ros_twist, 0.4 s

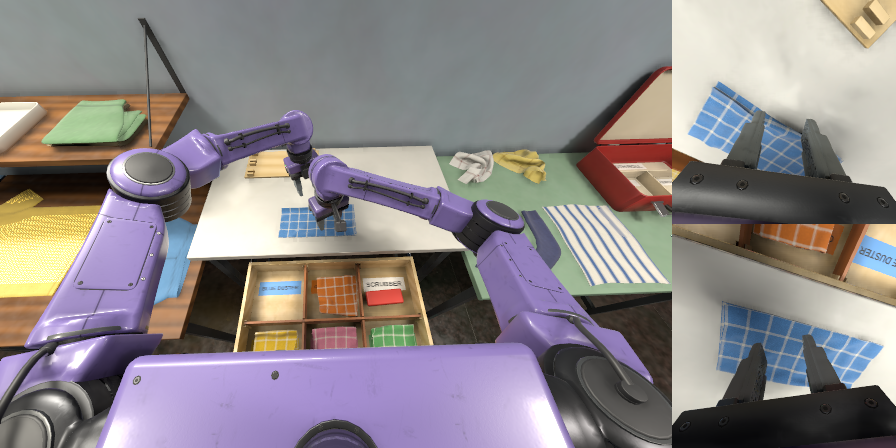R 477 10 188, 8 4 -100, -46 89 0, 43. L 608 77 188, -8 -4 -100, 46 -89 0, 43. Base. Camera 119 -2 749, 53 -2 -85, -3 -100 0

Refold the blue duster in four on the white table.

right_twist: {linear: {x: -0.019, y: 0.043, z: 0.001}, angular: {x: 0.02, y: -0.04, z: -0.61}}
right_gripper: {position: 0.045}
left_twist: {linear: {x: -0.027, y: -0.046, z: 0.000}, angular: {x: -0.02, y: 0.05, z: -0.60}}
left_gripper: {position: 0.043}
cmd_vel: {linear: {x: 0.000, y: 0.000}, angular: {z: 0.000}}
